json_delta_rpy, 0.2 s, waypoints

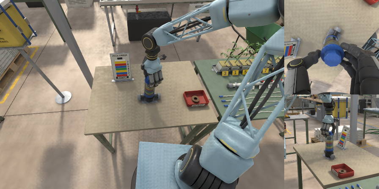R 563 197 218, 0 0 -100, -82 -57 0, 67, tips 0 -43 176, 30 35 178, 0 47 178, -30 35 178. Camera 13 209 827, 58 4 -82, 7 -100 0

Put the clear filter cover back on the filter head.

{"arm": {"position": {"x": 0.1, "y": 0.1, "z": -7.1}, "rotation": {"roll": 0.0, "pitch": -0.1, "yaw": -0.1}, "grip": 0.34, "thumb": {"thumb_x": 0.0, "thumb_y": 20.7, "thumb_z": -4.8}, "index": {"index_x": 0.0, "index_y": -10.5, "index_z": -2.1}, "middle": {"middle_x": 0.0, "middle_y": -17.0, "middle_z": -2.1}, "ring": {"ring_x": 0.0, "ring_y": -9.5, "ring_z": -1.9}}}
